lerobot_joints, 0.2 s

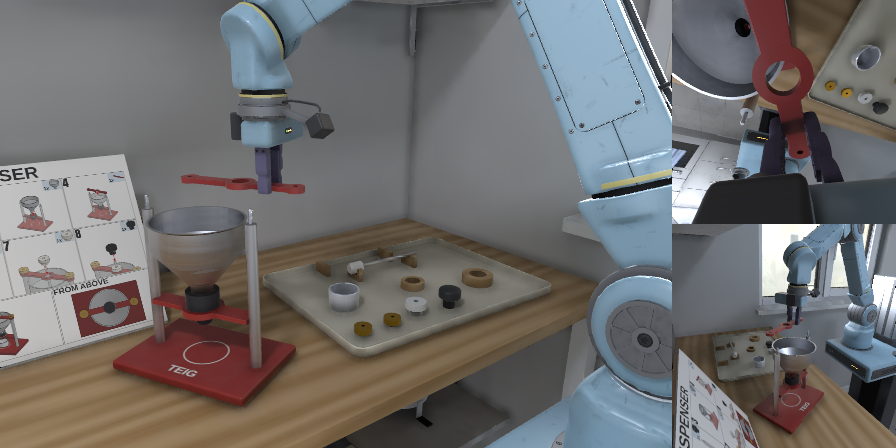R joints -4 22 20 97 -29 74 -27, 523 152 268, -1 0 -100, 52 -85 0, 19. Torso joints 553. Base. Camera -119 508 441, 77 -57 -30, -59 -81 1
{"j1.pos": -3.6, "j2.pos": 22.4, "j3.pos": 19.6, "j4.pos": 96.5, "j5.pos": -28.8, "j6.pos": 74.1, "j7.pos": -26.7, "grip.pos": 26, "t1.pos": 553.3, "forward.pos": 0.0, "left.pos": 0.0, "turn_left.pos": 0.0}

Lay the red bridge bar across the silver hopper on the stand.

{"j1.pos": -4.9, "j2.pos": 22.3, "j3.pos": 19.7, "j4.pos": 97.0, "j5.pos": -28.4, "j6.pos": 73.6, "j7.pos": -24.0, "grip.pos": 0, "t1.pos": 553.3, "forward.pos": 0.0, "left.pos": 0.1, "turn_left.pos": 0.0}
